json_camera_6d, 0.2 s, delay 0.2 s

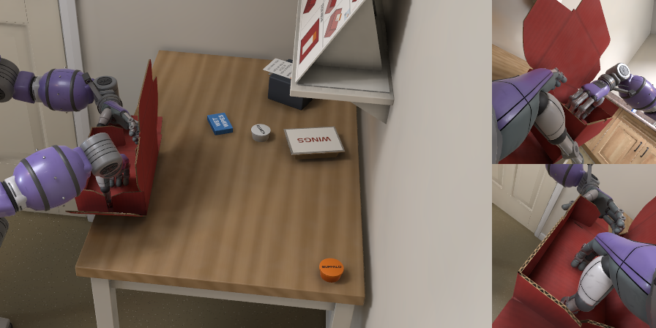R -313 65 1646, -3 78 63, 3 -63 78, 56, tips 13 11 124, 21 81 125, 4 83 125, -13 85 122. L -348 -61 1731, -31 73 -61, -90 -1 44, 96, tips -1 11 121, 21 -129 107, 4 -131 108, -9 -129 105. Base. Camera 1892, 4 -78 -63
{"right": {"position": [-0.313, 0.065, 1.646], "rotation": [-0.999, -0.047, 0.007, 0.035, -0.629, 0.777], "gripper": 0.056, "thumb": [0.013, 0.011, 0.124], "index": [0.021, 0.081, 0.125], "middle": [0.004, 0.083, 0.125], "ring": [-0.013, 0.085, 0.122]}, "left": {"position": [-0.348, -0.061, 1.731], "rotation": [-0.317, -0.685, -0.656, -0.896, -0.011, 0.444], "gripper": 0.096, "thumb": [-0.001, 0.011, 0.121], "index": [0.021, -0.129, 0.107], "middle": [0.004, -0.131, 0.108], "ring": [-0.009, -0.129, 0.105]}, "base": [0.000, 0.000, 0.000]}

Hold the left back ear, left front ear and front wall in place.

{"right": {"position": [-0.314, 0.061, 1.645], "rotation": [-0.999, -0.055, -0.003, 0.032, -0.617, 0.786], "gripper": 0.059, "thumb": [0.015, 0.010, 0.124], "index": [0.021, 0.084, 0.126], "middle": [0.004, 0.085, 0.125], "ring": [-0.013, 0.086, 0.122]}, "left": {"position": [-0.343, -0.054, 1.738], "rotation": [-0.256, -0.686, -0.681, -0.919, -0.045, 0.391], "gripper": 0.096, "thumb": [0.000, 0.005, 0.123], "index": [0.021, -0.128, 0.108], "middle": [0.004, -0.131, 0.108], "ring": [-0.034, -0.128, 0.104]}, "base": [0.000, 0.000, 0.000]}
